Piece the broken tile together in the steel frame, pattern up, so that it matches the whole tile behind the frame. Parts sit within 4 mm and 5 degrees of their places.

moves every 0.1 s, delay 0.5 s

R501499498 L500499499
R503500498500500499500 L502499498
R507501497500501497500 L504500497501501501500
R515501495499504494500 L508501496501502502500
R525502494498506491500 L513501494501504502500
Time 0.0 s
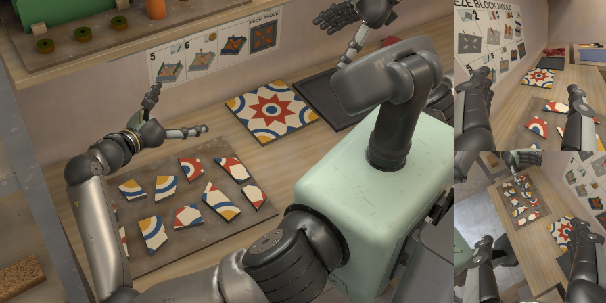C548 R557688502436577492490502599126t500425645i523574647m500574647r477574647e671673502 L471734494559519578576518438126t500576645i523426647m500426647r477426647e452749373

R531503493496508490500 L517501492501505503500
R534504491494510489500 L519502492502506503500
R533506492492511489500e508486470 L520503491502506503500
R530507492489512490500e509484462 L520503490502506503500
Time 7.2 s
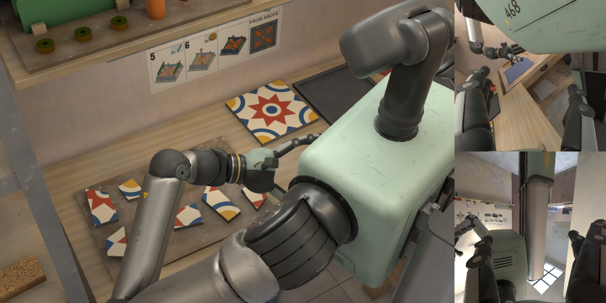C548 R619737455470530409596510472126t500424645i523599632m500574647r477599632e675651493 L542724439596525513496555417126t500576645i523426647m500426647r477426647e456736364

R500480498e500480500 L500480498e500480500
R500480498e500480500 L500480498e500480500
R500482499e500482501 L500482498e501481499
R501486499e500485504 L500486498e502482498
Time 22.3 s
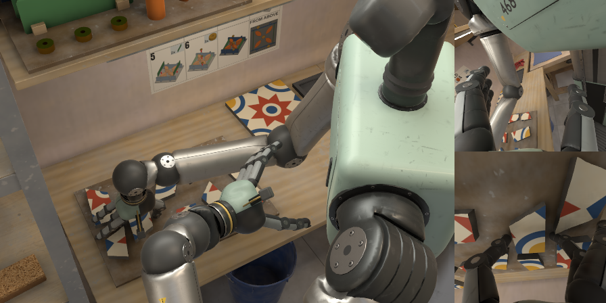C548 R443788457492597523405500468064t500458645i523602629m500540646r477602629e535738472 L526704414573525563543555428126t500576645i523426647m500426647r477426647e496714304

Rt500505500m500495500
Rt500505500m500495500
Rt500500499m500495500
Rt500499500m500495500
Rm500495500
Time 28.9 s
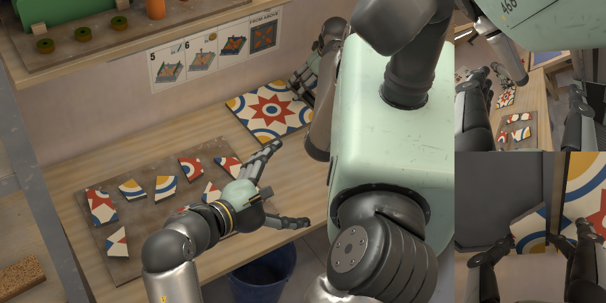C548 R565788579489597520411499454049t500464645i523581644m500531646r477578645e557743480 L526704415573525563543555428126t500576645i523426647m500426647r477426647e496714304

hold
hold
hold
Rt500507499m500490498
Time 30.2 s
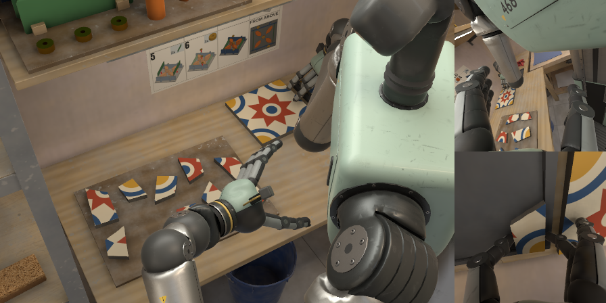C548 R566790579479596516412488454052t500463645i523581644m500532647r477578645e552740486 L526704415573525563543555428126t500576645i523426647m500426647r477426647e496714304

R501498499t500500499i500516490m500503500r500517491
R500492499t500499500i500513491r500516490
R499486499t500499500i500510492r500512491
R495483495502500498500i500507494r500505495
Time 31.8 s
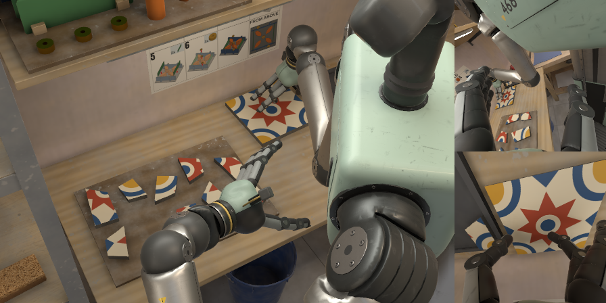C548 R538780554492598517410501457059t500460645i523602629m500538646r477599632e564745459 L526704415574525563543555428126t500576645i523426647m500426647r477426647e496714304

R456501460496502499500r500501499
R456501460496502499500
R456500460496502499500r500501499
R457501461496502499500
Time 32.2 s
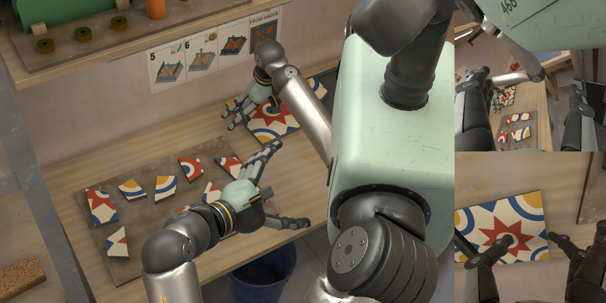C548 R520780539495599513408501460059t500460645i523602629m500538646r477601631e570745458 L526704415573525563543555428126t500576645i523426647m500426647r477426647e496714304

R457503461496502499500
R463504467496502500500
R471505474497502500500
R483504483498501500500
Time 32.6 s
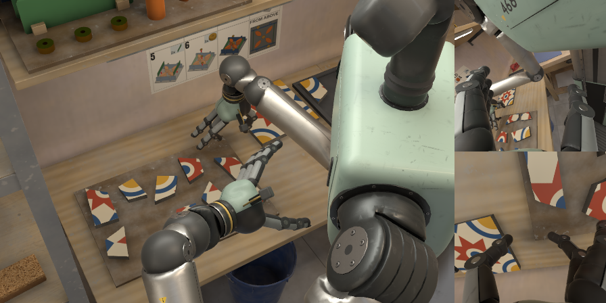C548 R498780519498600507407501463059t500460645i523602629m500538646r477601631e568745463 L526704415573525563543555428126t500576645i523426647m500426647r477426647e496714304

R491502491
R497500496
R500499499499500500500
hold
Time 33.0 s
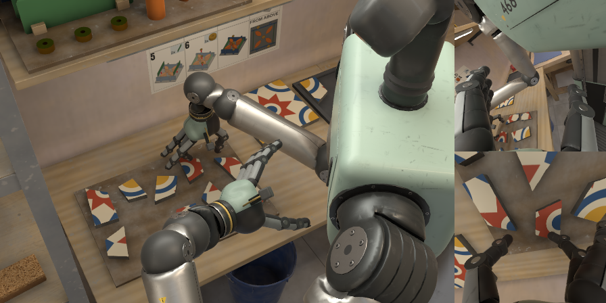C548 R481781504500600502406501466059t500460645i523602629m500538646r477601631e561745465 L526704415573525563543555428126t500576645i523426647m500426647r477426647e496714304

hold
hold
hold
hold
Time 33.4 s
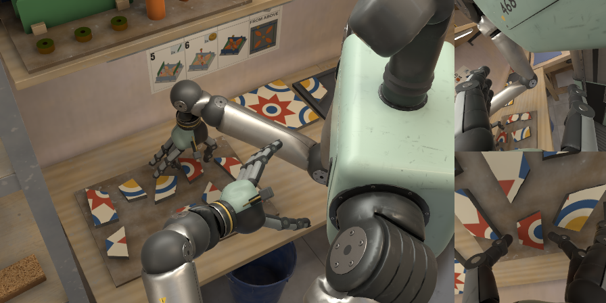C548 R476783499500600500406500467059t500460645i523602629m500538646r477601631e557745465 L526704415573525563543555428126t500576645i523426647m500426647r477426647e496714304

hold
R501500501
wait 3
R500504503
R498510505
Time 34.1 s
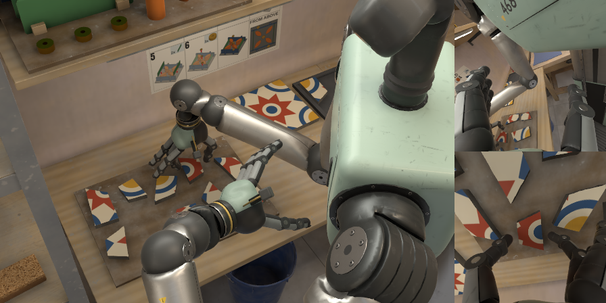C548 R476783499500600500406500467059t500460645i523602629m500538646r477601631e557745464 L526704415573525563543555428126t500576645i523426647m500426647r477426647e496714304

R499512504
R501510502
R501507500
R501504499
hold
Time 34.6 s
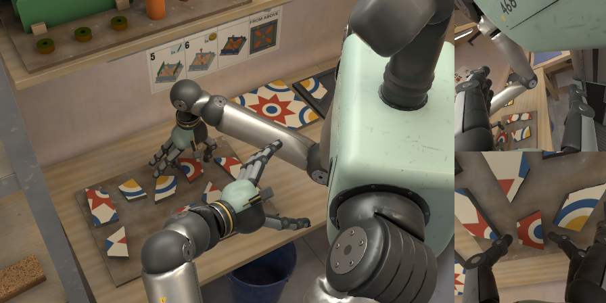C548 R475784500500600500406500467059t500460645i523602629m500538646r477601631e557745465 L526704414573525563543555428126t500576645i523426647m500426647r477426647e496714304

R501500500
hold
hold
Rt500502500m500498500
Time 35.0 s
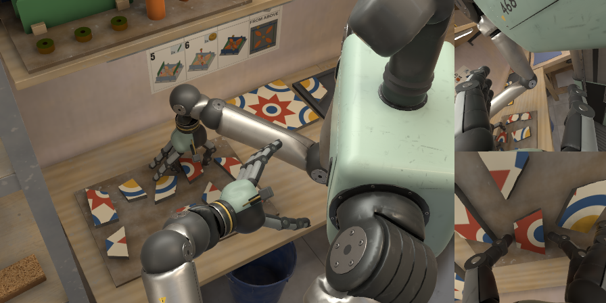C548 R475788501500600500406500467059t500460645i523602629m500538646r477601631e557745465 L526704415573525563543555428126t500576645i523426647m500426647r477426647e496714304

Rt500505500m500495500
hold
Rt500505500m500495500
Rt500505500m500495500
Rt500505500m500495500
Rt500499500m500495500
Rt500502500m500497500
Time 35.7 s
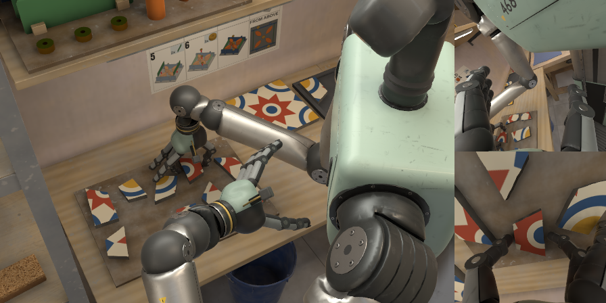C548 R475789501500600500406500467055t500463645i523602629m500535646r477601631e557745465 L526704415573525563543555428126t500576645i523426647m500426647r477426647e496714304

Rt500505499i500497503m500492498r500499500
Rt500509498i500494505m500488497r500496503
R501499500t500509498i500494505m500487497r500493505
R501494500t500510498i500494505m500487497r500494504
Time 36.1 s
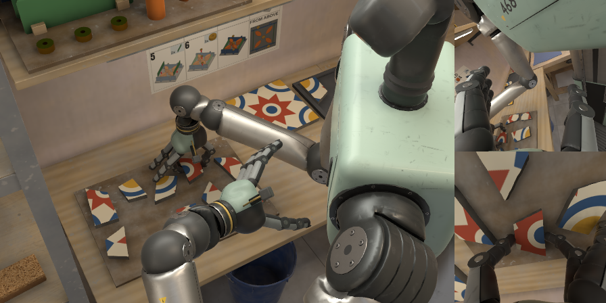C548 R475789501500600500406500467047t500466645i523602629m500531647r477601631e557745465 L526704415573525563543555428126t500576645i523426647m500426647r477426647e496714304

R501488500i500494505r500497502
R501484500i500493505r500499500
R502482500500501500500i500493504r500501499
R505483502500506500500i500493504
R510485506500513500500i500493504
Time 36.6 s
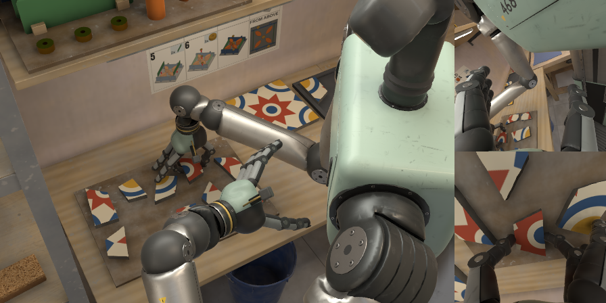C548 R475788501500600500406500467045t500467644i523596634m500529646r477590639e557745465 L526704415573525563543555428126t500576645i523426647m500426647r477426647e496714304

R523488514500521500500i500493504e513501507
R534491522500528500500i500493504
R541494526500533500500
R542497527500536500500
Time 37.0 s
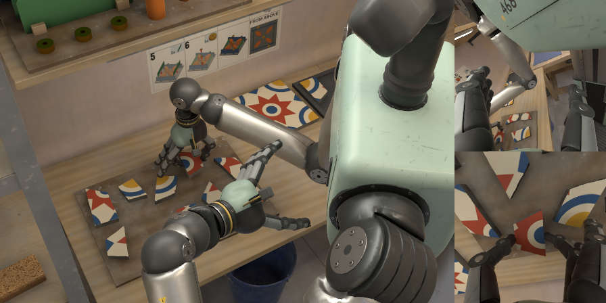C548 R476781501500600500404500470045t500467645i523588640m500529646r477585643e556744465 L526704415573525563543555428126t500576645i523426647m500426647r477426647e496714304

R542499527501538500500
R541499526501538500500
R541499527500538500500
R541499527500538500500
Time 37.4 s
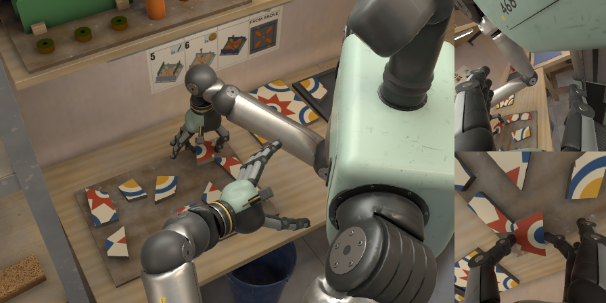C548 R489777510500600500401500510045t500467645i523580644m500529646r477584643e564745467 L526704415573525563543555428126t500576645i523426647m500426647r477426647e496714304

R541499527500537500500
R542499527500538499500
R542498527501538499500
R542498528501538500500
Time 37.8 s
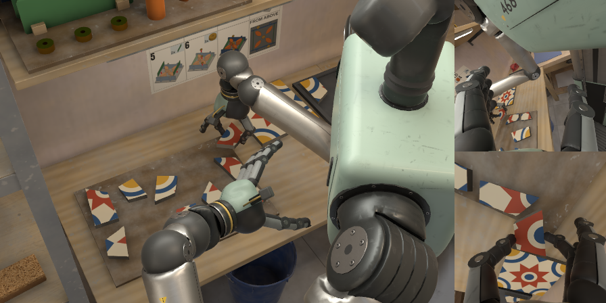C548 R507777522500600499423500564045t500467645i523579645m500529646r477584643e574745467 L526704415573525563543555428126t500576645i523426647m500426647r477426647e496714304

R542499528501538500500
R542499528500538499500
R542499528500537499500
R541499527501537500500
